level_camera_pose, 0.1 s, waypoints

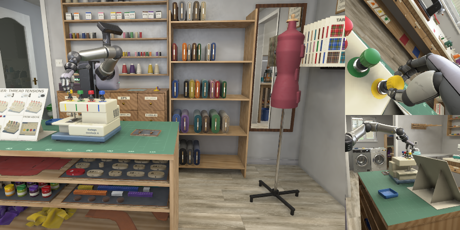R -557 126 1231, 0 100 0, -13 0 -99, 20, tips 13 23 104, 20 56 106, 5 55 105, -8 36 47. Base. Camera 388, 0 21 98, 100 0 0
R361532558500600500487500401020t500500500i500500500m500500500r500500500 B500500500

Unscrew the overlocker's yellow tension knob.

R361532558500600500528500404006t501511497i499492498m500494498
